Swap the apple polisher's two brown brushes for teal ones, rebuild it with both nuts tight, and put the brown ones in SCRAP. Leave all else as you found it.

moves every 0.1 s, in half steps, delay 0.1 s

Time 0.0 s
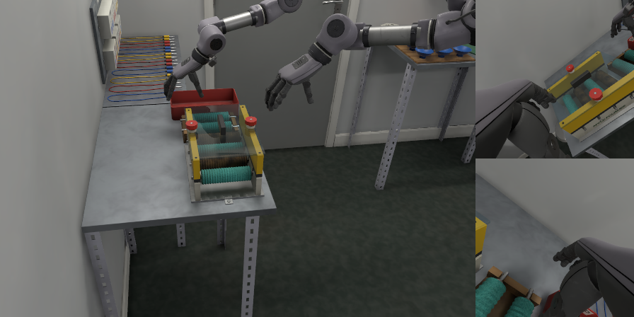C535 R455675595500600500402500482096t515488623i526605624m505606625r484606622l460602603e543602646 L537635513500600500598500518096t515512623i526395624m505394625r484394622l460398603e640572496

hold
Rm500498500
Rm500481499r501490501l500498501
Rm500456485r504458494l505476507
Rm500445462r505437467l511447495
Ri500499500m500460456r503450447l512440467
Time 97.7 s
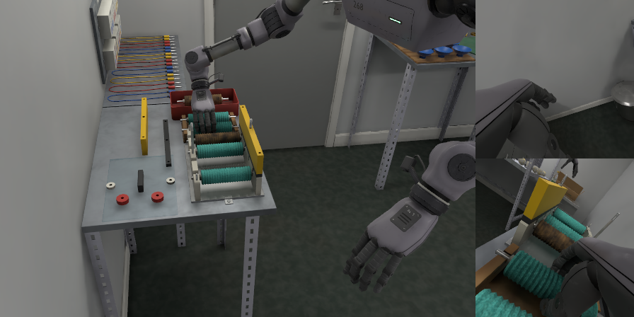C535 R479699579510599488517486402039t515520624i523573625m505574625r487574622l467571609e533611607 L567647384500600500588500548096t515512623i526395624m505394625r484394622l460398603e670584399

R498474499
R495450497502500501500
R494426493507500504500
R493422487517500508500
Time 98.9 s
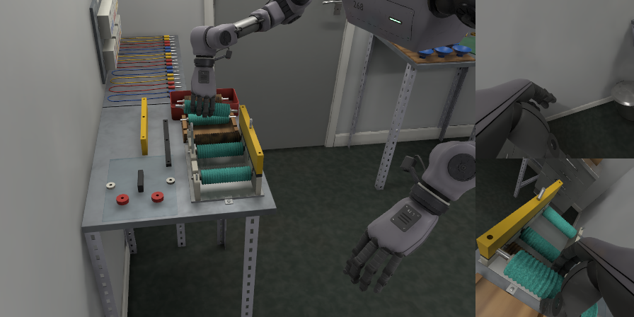C535 R477666558486596524513526404039t516520624i523573625m505574625r487574622l467571609e543606616 L567647384500600500588500548096t515512623i526395624m505394625r484394622l460398603e670584399

R517452400494498508500
R518460404485496506500
R519468408476494502500
R518478419469492500500
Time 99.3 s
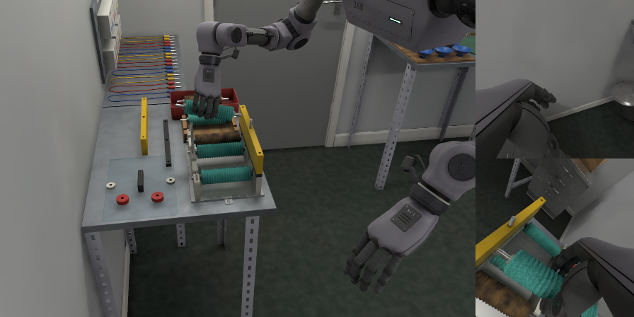C535 R481658538481597515514518403039t516520624i523574625m505574625r487574622l467571609e548620600 L567647383500600500588500548096t515512623i526395624m505394625r484394622l460398603e670584399

R514490428465492499500
R511504439464492497500
R511518447465492495500
R510536460472492497500
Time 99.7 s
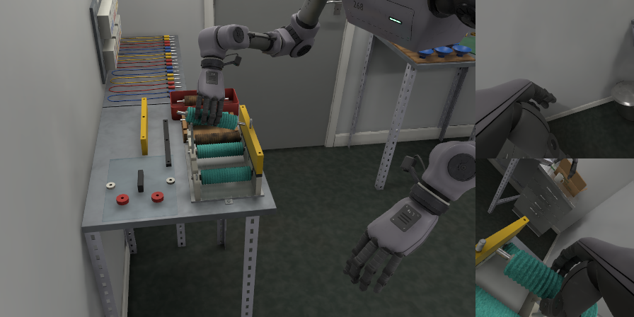C535 R484658524483598490520493402039t516520624i523573625m505574625r487574622l467571609e550623597 L567647384500600500588500548096t515512623i526395624m505394625r484394622l460398603e670584399

R507554480485496498500
R505564495
R504566499
R504564501
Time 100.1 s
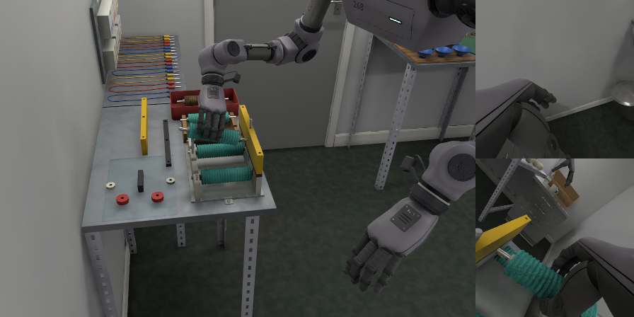C535 R485671521484597483521486403039t516520624i523573625m505574625r487574622l467571609e554626591 L567647384500600500588500548096t515512623i526395624m505394625r484394622l460398603e670584399

R504562501
R502554501
R502542501t501525494
R501526502
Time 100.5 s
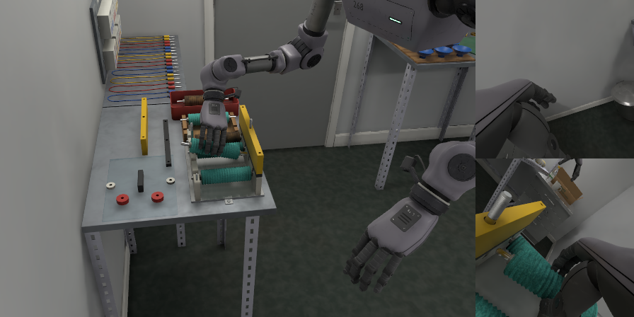C535 R486682521484597483521486403039t516520624i523573625m505574625r487573622l467571609e557629586 L567647384500600500588500548096t515512623i526395624m505394625r484394622l460398603e670584399

R500510500
hold
hold
hold
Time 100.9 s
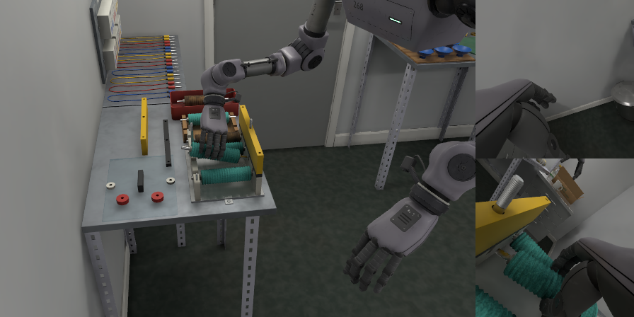C535 R486684521484597483521487403039t515520624i523573625m505574625r487573622l467571609e557629586 L567647384500600500588500548096t515512623i526395624m505394625r484394622l460398603e670584399

R499498502501498502500
R499498502501496502500
R501500502
R507500502
R511502501
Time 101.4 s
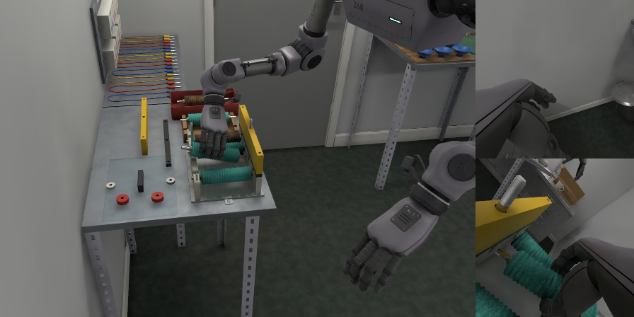C535 R486684521484597483523487404039t515520624i523573625m505574625r487573622l467571609e557629586 L567647384500600500588500548096t515512623i526395624m505394625r484394622l460398603e670584399

R513502503
R511502503
R511502503
R511502501
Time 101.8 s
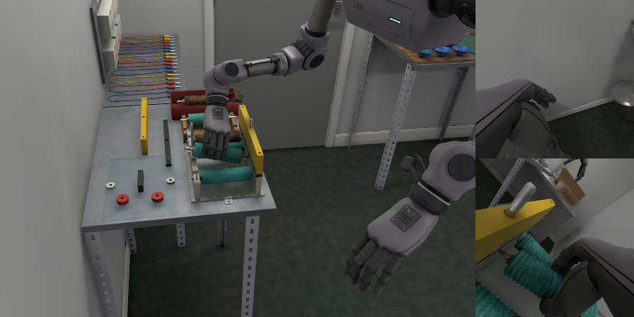C535 R488685522484597483523487404039t516520624i523573625m505574625r487573622l467571609e559629587 L567647384500600500588500548096t515512623i526395624m505394625r484394622l460398603e670584399

R511502501499500498500
R509504502501500496500
R507508502500500494500
R506508500500500492500
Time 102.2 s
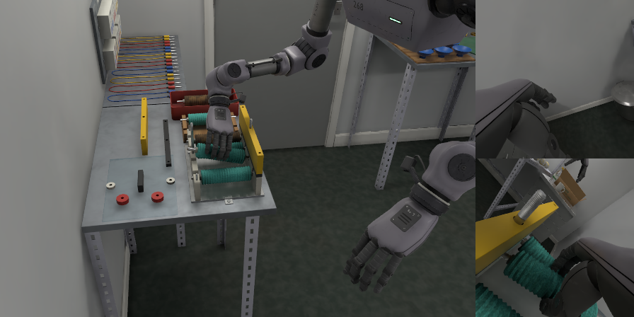C535 R490685522485598483523487403039t516520624i523573625m505574625r487573622l467571609e560629587 L567647384500600500588500548096t515512623i526395624m505394625r484394622l460398603e670584399

R506508500502500491500
R504508501502500493500
R504508501502500493500
R504508501500500492500
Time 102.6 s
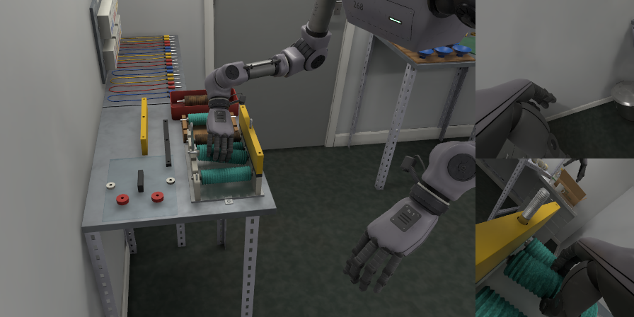C535 R492688522491598484522486403039t515520624i523573625m505574625r487573622l467571609e559629586 L567647384500600500588500548096t515512623i526395624m505394625r484394622l460398603e670584399

R500510500502500491500t500525494i499487498l500498500
R498512501501500489500
R500510500503500489500
R498510501503500489500
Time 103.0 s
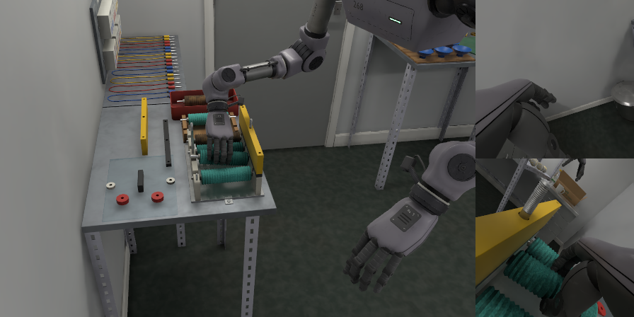C535 R492690522498599485521486403039t515520625i523573626m505574625r487573622l467571609e557630584 L567647383500600500588500548096t515512623i526395624m505394625r484394622l460398603e670584399

R498510501503500489500
R498512501501500487500
R498510501501500489500
R498510501501500489500
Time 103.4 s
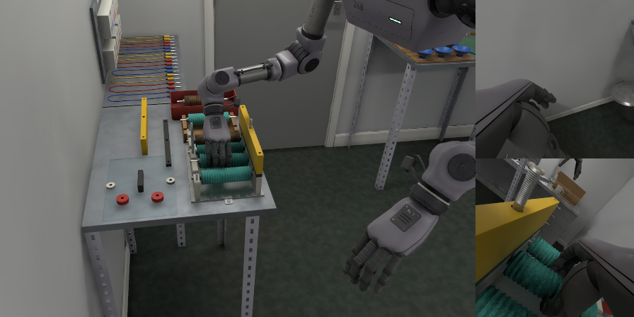C535 R492692522506599486520485403039t515520625i523573626m505574625r487573622l467571609e553630581 L567647384500600500588500548096t515512623i526395624m505394625r484394622l460398603e670584399

hold
R500502500501498498500
hold
hold
